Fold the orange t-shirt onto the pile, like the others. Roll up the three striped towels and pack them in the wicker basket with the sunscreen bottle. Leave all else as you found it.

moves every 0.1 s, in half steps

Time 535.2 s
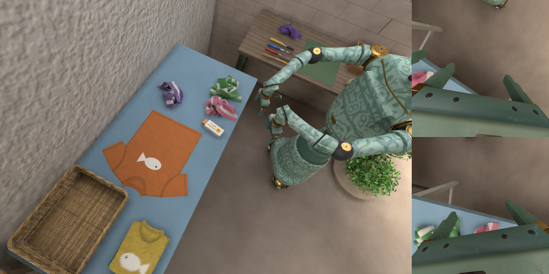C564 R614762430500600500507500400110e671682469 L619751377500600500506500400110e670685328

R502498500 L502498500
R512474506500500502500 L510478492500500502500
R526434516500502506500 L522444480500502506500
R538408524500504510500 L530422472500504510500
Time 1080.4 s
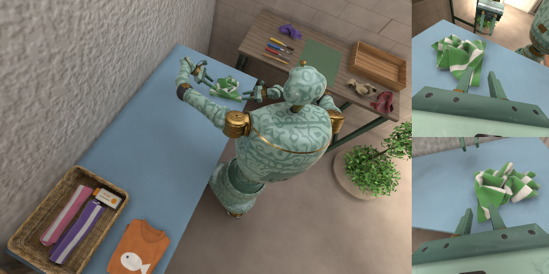C564 R595772461415550516518500598036e709728430 L540760471580558485482500402036e497708410

hold
R494506502
R490514504
R488516502
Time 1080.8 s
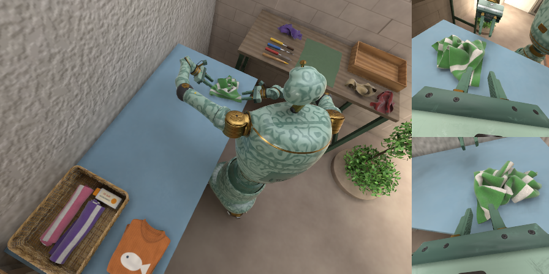C564 R594773461415550516518500598036e707729430 L540760471580558485482500402036e497708409

R488516504
R488516504
R488518504
R492518502
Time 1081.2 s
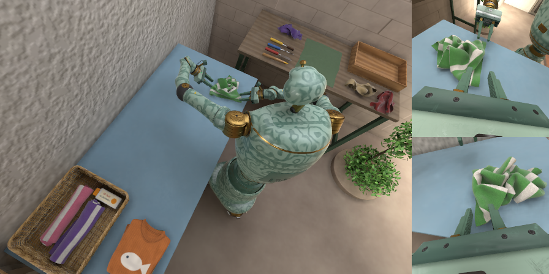C564 R591778462415550516518500598036e704731431 L540760471580558485482500402036e497708410

R496520500
R498522500
R498520500
R498512500
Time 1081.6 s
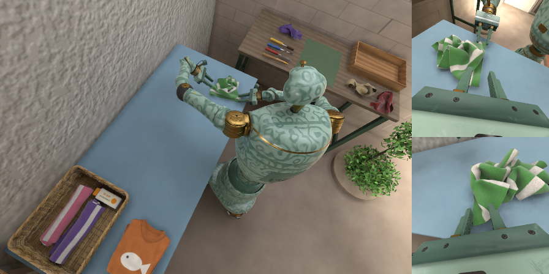C564 R590783463415550516518500598036e702733430 L540760471580558485482500402036e497708410

hold
hold
R500502502e496492508
R498504506e492490510
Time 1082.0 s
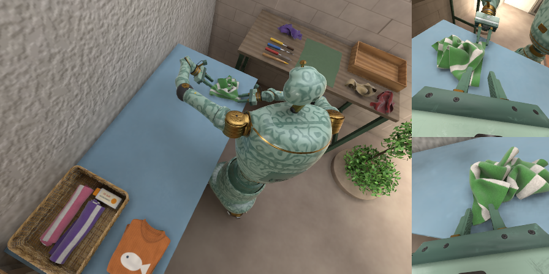C564 R590783463415550516518500598036e701732431 L540760471580558485482500402036e497708410

R498504504
R500504502
hold
L500500500
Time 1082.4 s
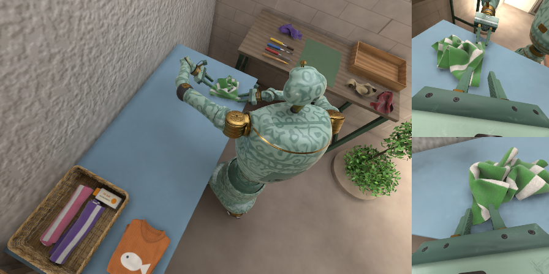C564 R589783463415550516518500598036e701731432 L540760471580558485482500402036e497708410

R500504500500500500493
hold
R500504502500500498490
hold
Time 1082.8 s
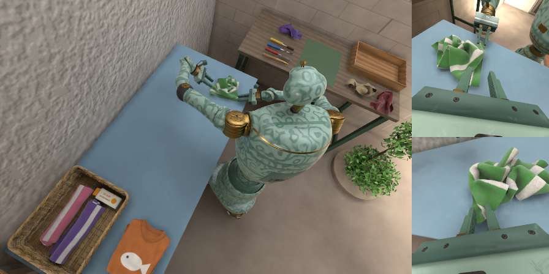C564 R589783463414549516518500598023e701731432 L540760471580558485482500402036e497708410

R502504500500500498509
hold
hold
hold
R500504500498500500494
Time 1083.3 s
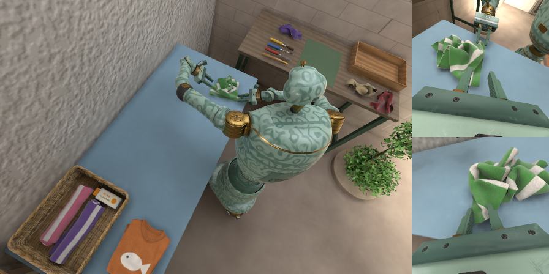C564 R589783463415550516518499598031e701731432 L540760471580558485482500402036e497708410

hold
R502504500500500498500
hold
hold
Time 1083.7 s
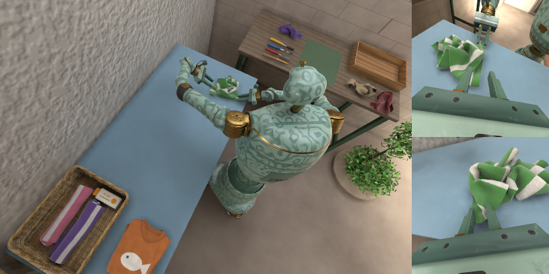C564 R589783463414549515517500598026e701731432 L540760471580558485482500402036e497708410

hold
R502504500500502498496
hold
hold
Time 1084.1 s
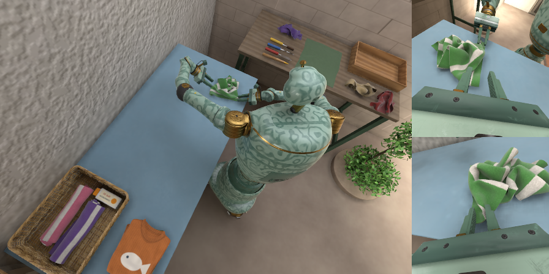C564 R589783463415550516518500598022e701732431 L540760471580558485482500402036e497708410

hold
R502504500500500500494
hold
hold
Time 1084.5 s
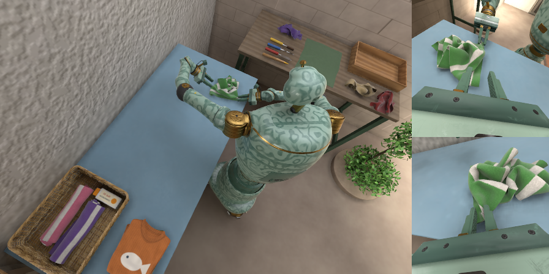C564 R589783463414549516518500598017e701732431 L540760471580558485482500402036e497708410

hold
R500504502498500498496
hold
R502504500500500498500
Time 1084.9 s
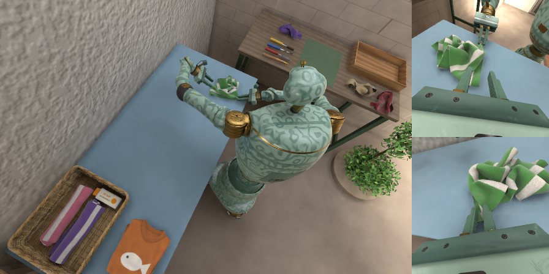C564 R589783463414549516518500598013e701731432 L540760471580558485482500402036e497708410

hold
R500504500500500498495
hold
hold
hold
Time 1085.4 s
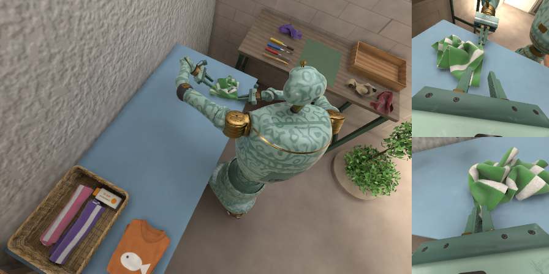C564 R589783463415550516518500598008e701731432 L540760471580558485482500402036e497708410

R502504500500500500497
hold
hold
hold
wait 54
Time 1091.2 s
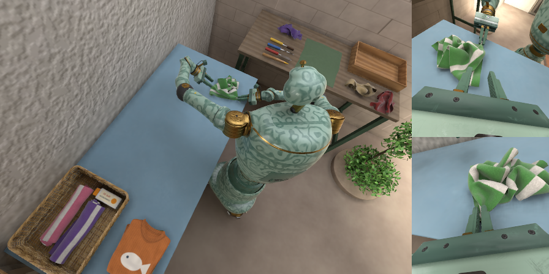C564 R589783463414549516518500598006e701731432 L540760471580558485482500402036e497708410

R508498496
R516490492
R520484492
R518480490
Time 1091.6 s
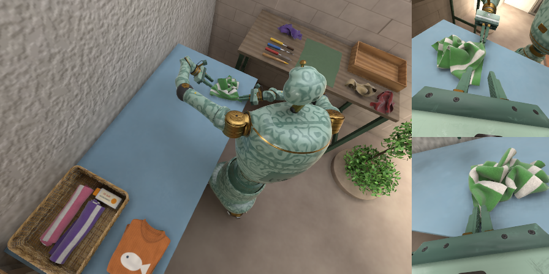C564 R592781462415550516518500598006e704731431 L540760471580558485482500402036e497708410

R516480490
R518482490
R522488488
R526494488
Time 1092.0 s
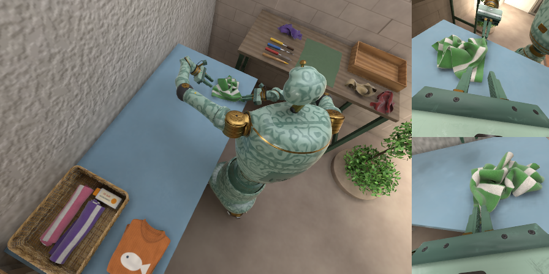C564 R596778460415550516518500598006e709729429 L540760471580558485482500402036e497708410

R526496486
R526496486
R526496486
R526496484
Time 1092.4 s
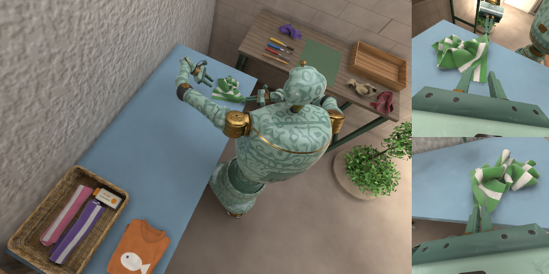C564 R602777457415550516518499598006e715728426 L540760471580558485482500402036e497708410

R528496484
R526496486
R514498492
R504498498
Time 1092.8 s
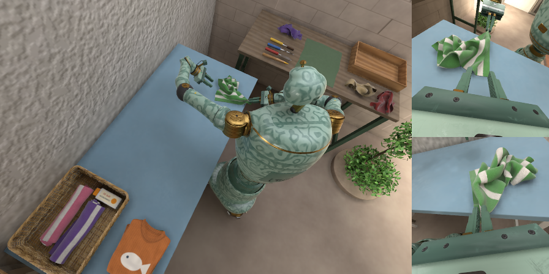C564 R607777455415550516518500598006e719727423 L540760471580558485482500402036e497708410

hold
hold
hold
hold
L512518488500498496500
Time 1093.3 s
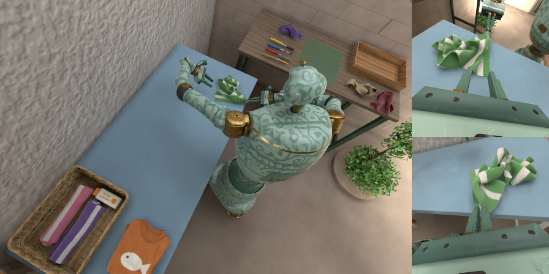C564 R607776455415550516518500598006e719726423 L540760471581557486482500402036e497708410

L524536478498494492500
L528540474498494492500
L528538474500494492500
L528540476500494492500
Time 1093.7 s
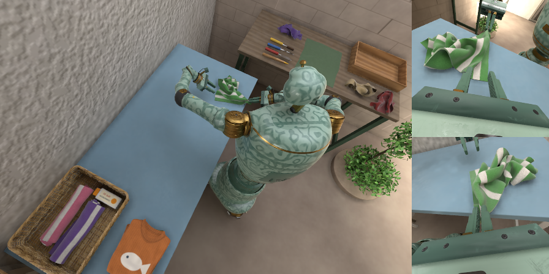C564 R607776455415550516518500598006e719726423 L547770465585552489487500401036e495714405

L526538476500494494500
L524534484500496496500
L520528492
L520526496
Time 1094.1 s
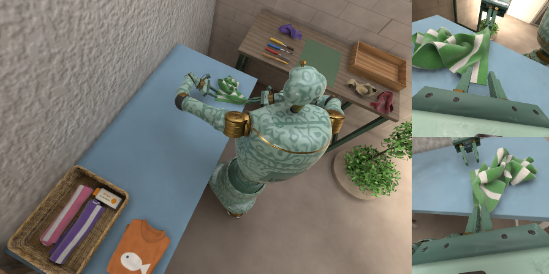C564 R607776455415550516518500598006e719726423 L551777462586550490489500401036e495719403

L518526496
L512522496
L506520496
L504518498
